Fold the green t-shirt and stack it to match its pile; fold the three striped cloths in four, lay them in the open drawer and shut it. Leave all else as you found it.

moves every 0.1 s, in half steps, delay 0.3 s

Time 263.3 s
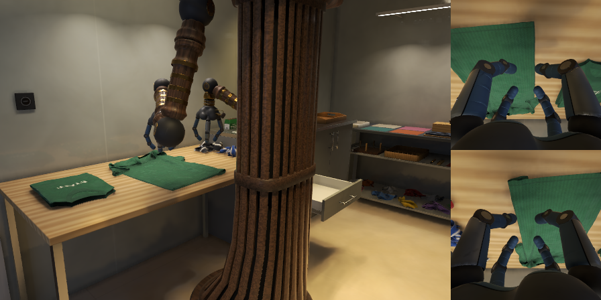C514 R476584677494600506400494499060t500460679i539500679m500539679r460500679e567556633 L424584624494600506501506400060t500540679i540500679m500460679r460500679e451550525

R501462498e499460502 L503460500e500460500
R501460498e497460500 L503458500e500460503
R503458500e497460500 L503458500e500460503
R503460500e499460502 L503460500e500460500
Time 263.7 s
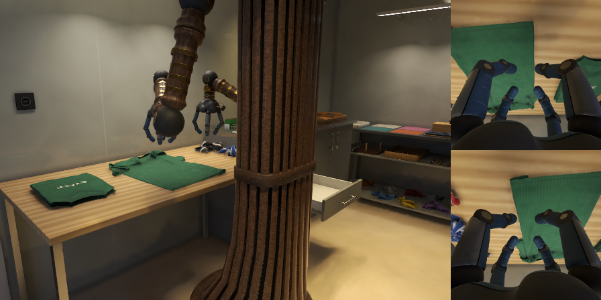C514 R476575677494600506400494499060t500460679i539500679m500539679r460500679e567547633 L424575624494600506501506400060t500540679i540500679m500460679r460500679e451541525

R503460500e498460503 L503460500e502460501
R503460500e499460502 L503460500e500460500
R503460500e497460500 L503460500e500460500
R503460500e497460500 L501460498e502460501
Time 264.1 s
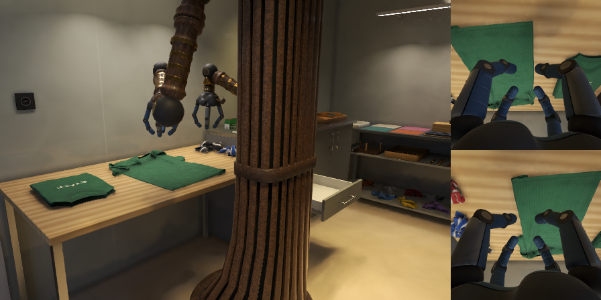C514 R476566677494600506400494499060t500460679i539500679m500539679r460500679e567537633 L424566624494600506501506400060t500540679i540500679m500460679r460500679e451532525

R503460500e497460500 L501460498e502460501
R503466500e500460500 L503466500e498460499
R503478500e503466500 L503476500e498464496
R501488498e500482500 L503488500e500480497
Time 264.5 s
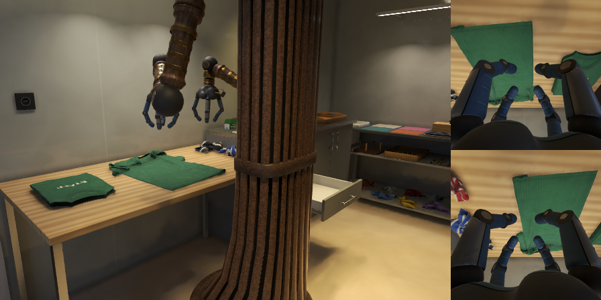C514 R476557677494600506400494499060t500460679i539500679m500539679r460500679e567528633 L424557624494600506501506400060t500540679i540500679m500460679r460500679e451523525

hold
hold
R503498500
hold
